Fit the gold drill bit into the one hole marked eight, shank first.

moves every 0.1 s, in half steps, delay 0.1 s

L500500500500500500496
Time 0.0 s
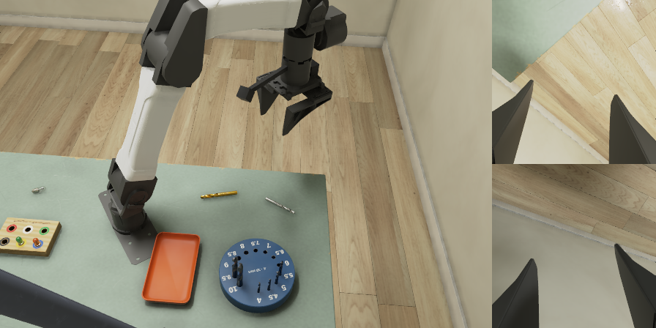C547 R597649298497600500447499585075 L519649423500600499447501585075

L490496497498506496500
L475492490496516491496
L455488478495528481500
L437484468495540472500
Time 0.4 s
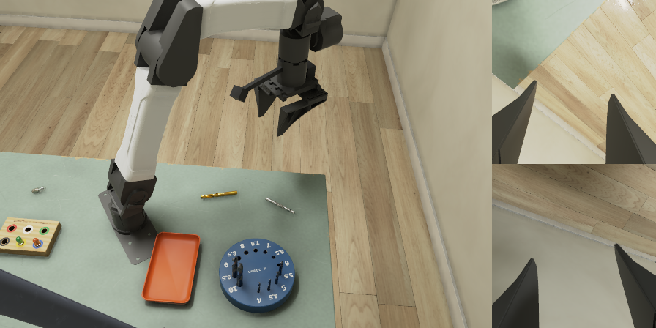C547 R597649298497600500447499585075 L516649422502600496453504588069

L430488462496548467500
L429500454497552466496
L433518452499550465500
L435532449502550464500
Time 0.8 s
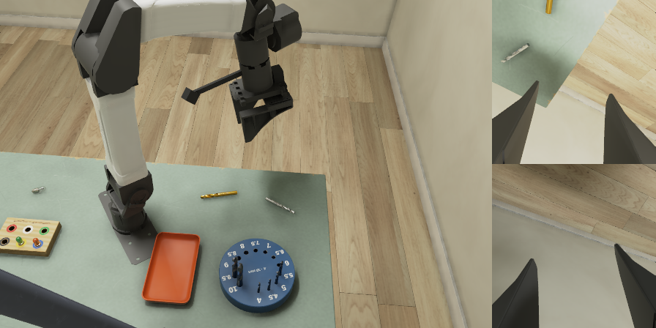C547 R597649298497600500447499585075 L502648414520597490485513598065

L442544448507550465500
L450554450508550466500
L457562454510546467500
L466568459511540469497
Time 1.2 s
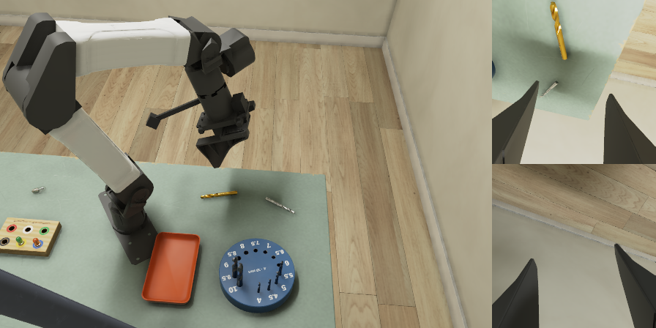C547 R597649298497600500447499585075 L491657404537592484520509598065

L479558469510528475500
L489544482506518485500
L498526492
L500514496500504496500
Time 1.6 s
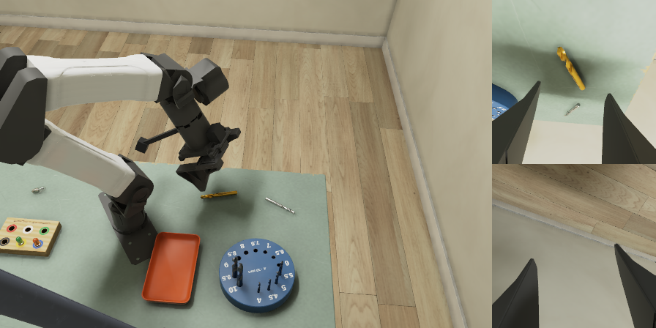C547 R597649298497600500447499585075 L486667399545587482537500593062

L501504498500502496500
hold
L503502499500502496494
L508506498498502492500
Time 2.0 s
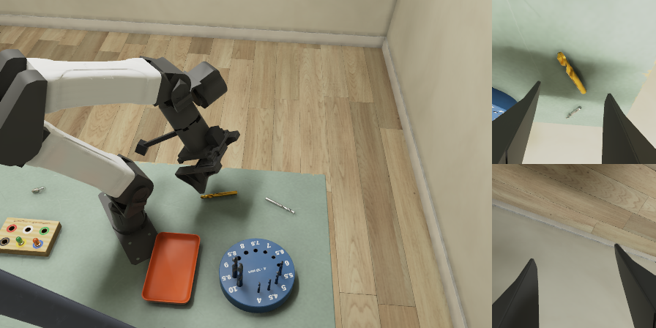C547 R597649298497600500447499585075 L486668398545587482538500593060

L517510494496502484493
L527512490494502478500
L532516489493504473493
L529522489492504474500
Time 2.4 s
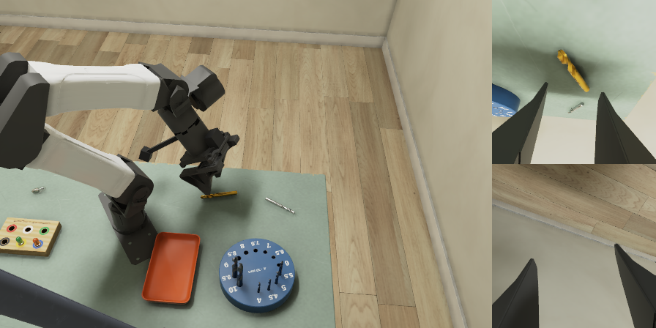C547 R597649298497600500447499585075 L489670397553582479538499592042

L521532491493502480493
L513532494496502486500
L505526496
L502516497
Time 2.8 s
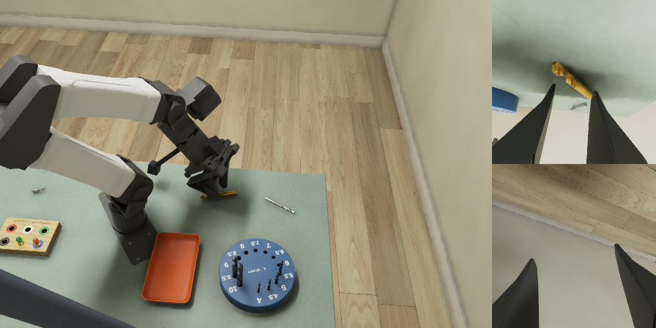C547 R597649298497600500447499585075 L493675396562574475539498592035

hold
L501506498
L501506498498502499465
hold
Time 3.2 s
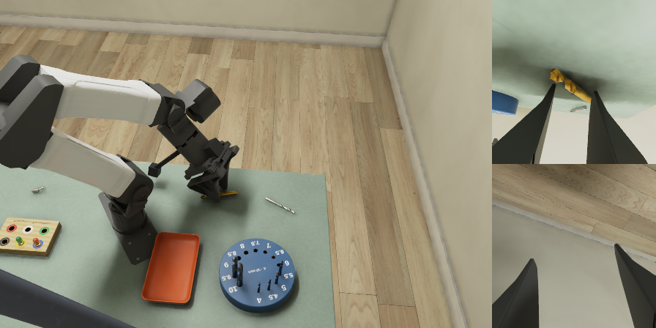C547 R597649298497600500447499585075 L493676396562574475539498592035

hold
hold
hold
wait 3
L508480507500500500500
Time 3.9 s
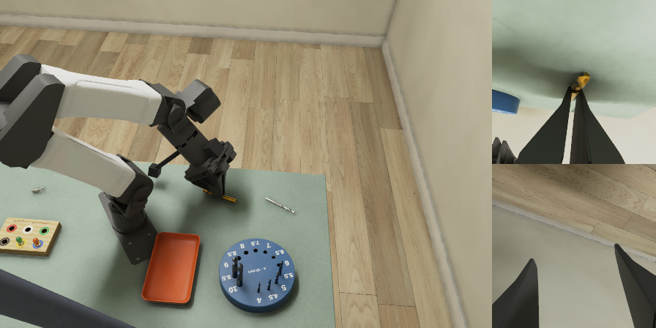C547 R597649298497600500447499585075 L493676395562574474540499592007

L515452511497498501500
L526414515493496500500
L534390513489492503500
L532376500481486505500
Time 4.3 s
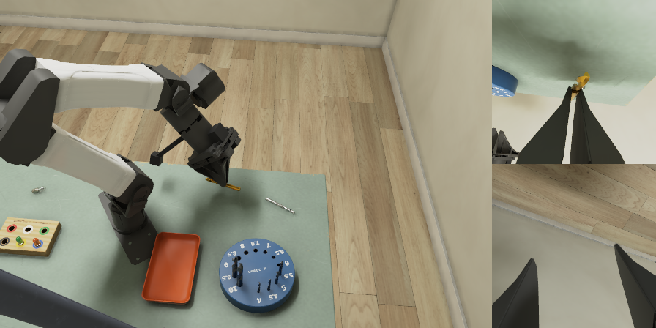C547 R597649298497600500447499585075 L496665397562574473538502593007

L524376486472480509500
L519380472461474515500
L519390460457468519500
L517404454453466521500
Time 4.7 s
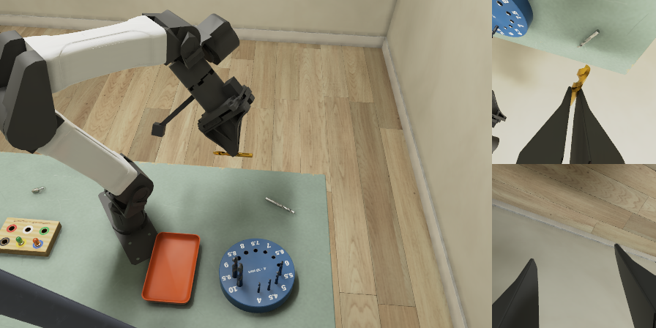C547 R597649298497600500447499585075 L500642395561573469523522595007

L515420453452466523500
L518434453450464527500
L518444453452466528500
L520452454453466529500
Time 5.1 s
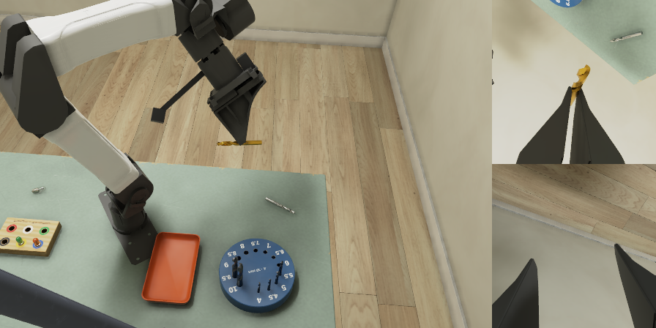C547 R597649298497600500447499585075 L504628387558572461494551586007

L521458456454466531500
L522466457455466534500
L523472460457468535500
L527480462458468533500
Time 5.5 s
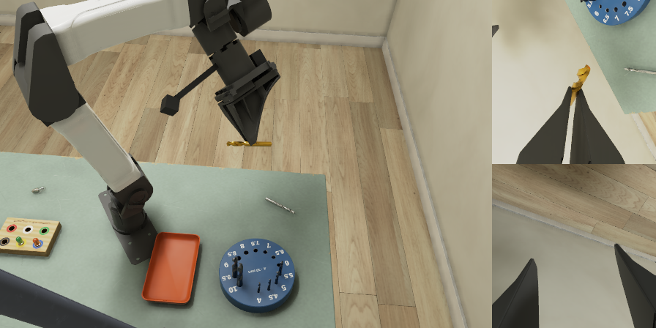C547 R597649298497600500447499585075 L508622379552571453463568563007

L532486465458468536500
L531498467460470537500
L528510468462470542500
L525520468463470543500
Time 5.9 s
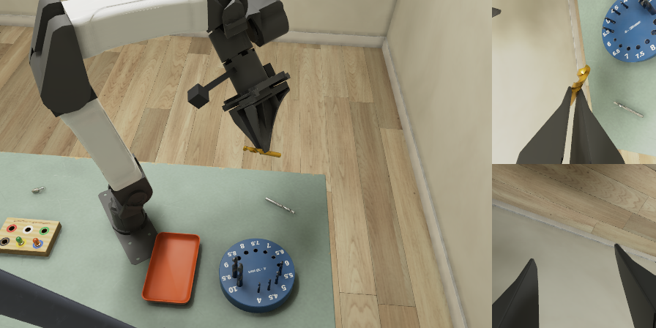C547 R597649298497600500447499585075 L513621373545570445435568533007

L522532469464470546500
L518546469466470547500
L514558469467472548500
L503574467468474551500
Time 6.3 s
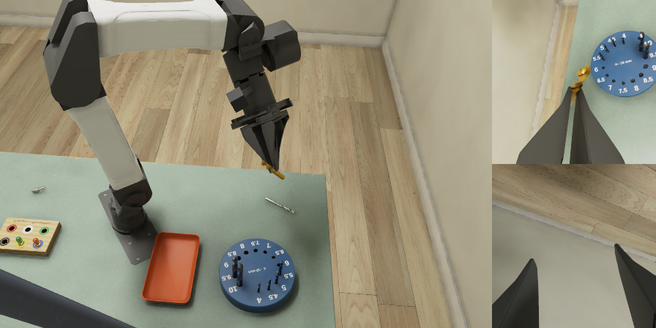C547 R597649298497600500447499585075 L516627367535570438412548504007

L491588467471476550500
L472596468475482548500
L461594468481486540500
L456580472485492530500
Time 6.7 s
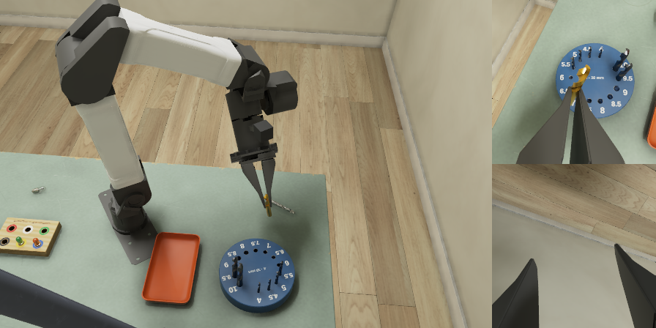C547 R597649298497600500447499585075 L513645362522569431402516485007

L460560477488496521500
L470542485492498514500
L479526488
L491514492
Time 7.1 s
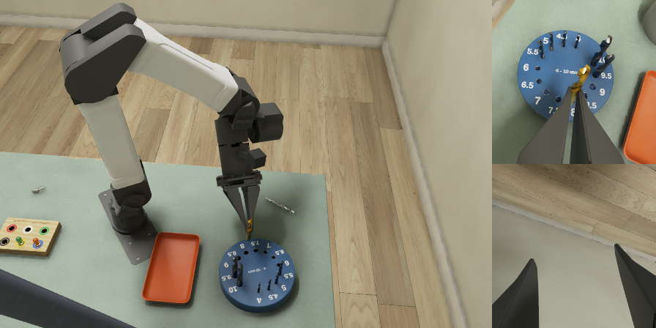C547 R597649298497600500447499585075 L506655358515568428402503482007

L496506495496498502500
hold
hold
L503504499494498499500
L503506502488498497500
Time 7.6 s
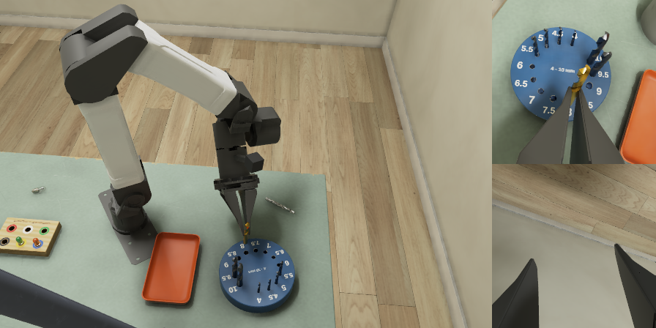C547 R597649298497600500447499585075 L505656358514568428402501482007

L502508501483498497500
L502508501483498497500
L501510498485498498500
L503510499486498496500
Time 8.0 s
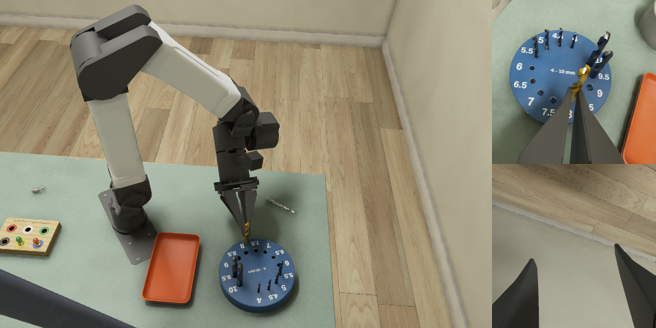C547 R597649298497600500447499585075 L505658358516562423402501481007

L500514500486498496500
L500514500489498496500
L500512500
L502508501495500497500
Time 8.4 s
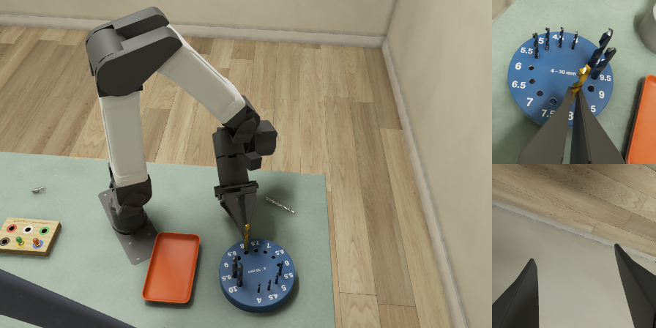C547 R597649298497600500447499585075 L505660358517556419402500480007

hold
hold
hold
L502500497498500499500
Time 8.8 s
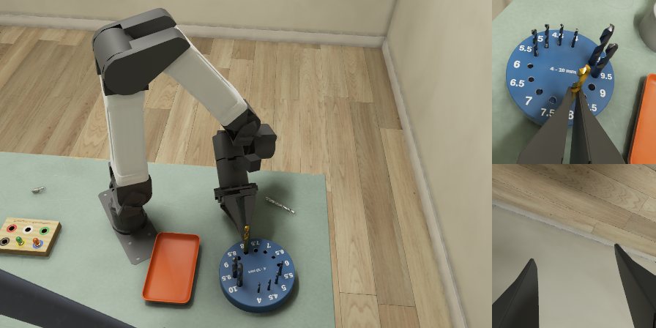C547 R597649298497600500447499585075 L505661358517555418402500480007

L502502492
L501504494497500501500
L499506495
L497512498500500500500
L497516498503502502500
